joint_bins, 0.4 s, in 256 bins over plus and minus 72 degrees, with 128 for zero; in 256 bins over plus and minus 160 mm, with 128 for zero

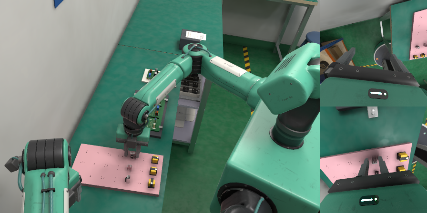R joints 85 22 -94 110 -96 86 153, 484 -15 36, 0 0 -100, -91 -41 1, 29. L joints 109 75 -90 122 104 -103 49, 440 376 223, 0 0 -100, 0 -100 0, 110. Torso joints 544. Camera 109 632 915, 31 -69 -65, -86 -49 11

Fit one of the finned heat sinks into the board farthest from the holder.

128 128 128 129 127 127 128 1 128 128 128 128 128 128 128 255 128
